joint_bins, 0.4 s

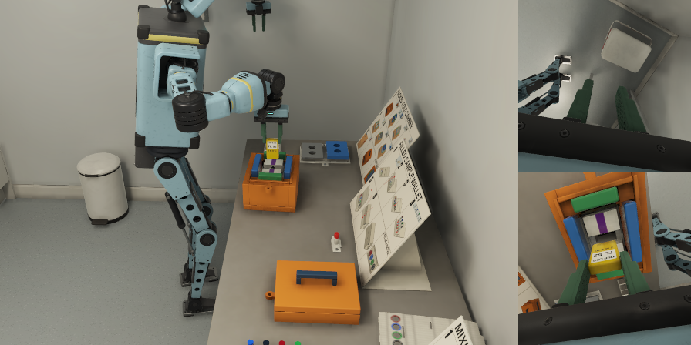R joints 89 95 -76 130 -88 91 -36, 286 -435 224, 2 0 -100, -95 33 -2, 41. L joints -18 120 32 97 116 -88 108, 412 443 356, 1 0 -100, 100 -6 1, 32. Torso joints 511. Base. Camera -41 -1970 1036, 15 84 -51, 98 -19 -2

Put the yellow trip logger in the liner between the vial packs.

126 128 126 129 126 124 127 84 128 128 128 128 128 128 128 73 128 128 128 128
